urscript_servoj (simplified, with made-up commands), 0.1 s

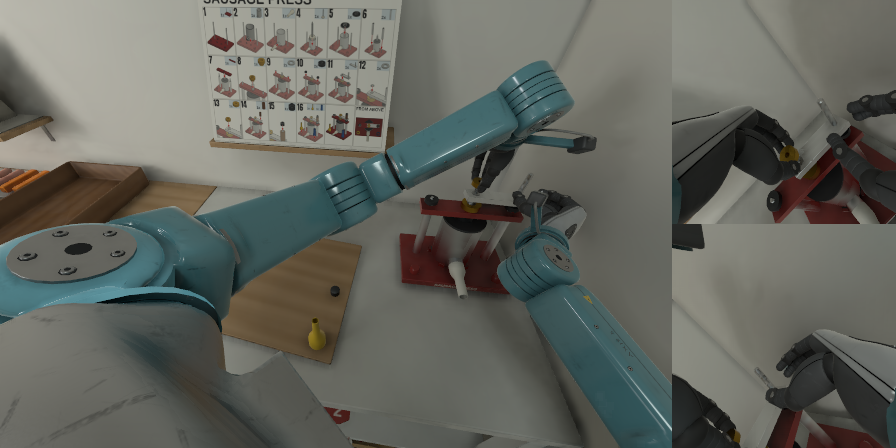R joints 61 -5 -64 68 -26 -54 156, 669 115 242, 67 72 -17, 73 -68 0, 30, tips 15 24 125, 21 69 126, 4 70 125. L joints 74 15 -41 76 16 -104 57, 642 203 247, 4 2 -100, -85 -52 -4, 20, tips 16 -30 124, 24 -65 125, 6 -66 125. Torso joints 350. Base. Head 47 42. Camera 110 61 553, 50 54 -67, 74 -68 0
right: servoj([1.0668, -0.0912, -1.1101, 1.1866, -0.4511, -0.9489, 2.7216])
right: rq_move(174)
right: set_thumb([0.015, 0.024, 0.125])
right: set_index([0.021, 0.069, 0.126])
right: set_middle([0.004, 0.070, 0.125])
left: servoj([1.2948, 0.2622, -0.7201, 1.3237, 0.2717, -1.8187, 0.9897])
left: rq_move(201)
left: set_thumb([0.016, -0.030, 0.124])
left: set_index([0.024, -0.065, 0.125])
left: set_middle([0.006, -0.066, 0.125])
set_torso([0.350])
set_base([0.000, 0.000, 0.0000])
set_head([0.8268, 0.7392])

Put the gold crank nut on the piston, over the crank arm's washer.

right: rq_move(173)
right: set_thumb([0.016, 0.024, 0.125])
right: set_index([0.021, 0.070, 0.125])
left: servoj([1.2896, 0.2683, -0.7180, 1.3317, 0.2792, -1.8099, 0.9770])
left: rq_move(239)
left: set_thumb([0.017, -0.047, 0.119])
left: set_index([0.023, -0.057, 0.123])
left: set_middle([0.006, -0.057, 0.122])
set_base([0.000, 0.000, -0.0001])
